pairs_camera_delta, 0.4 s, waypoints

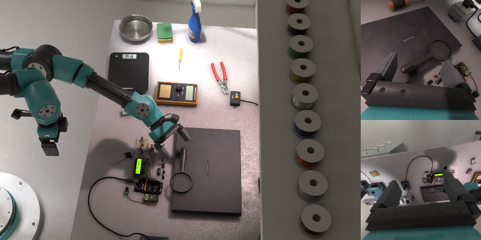R -381 55 1567, -2 57 82, 3 -82 57, 94. L -12 98 1867, 63 77 11, -67 61 -43, 94. Camera 1694, 2 -57 -82

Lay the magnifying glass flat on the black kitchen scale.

R: position x=+0 y=+0 z=+0 | L: position x=+16 y=+36 z=+34 rotation rx=-0.9 ry=+1.6 rz=+0.5
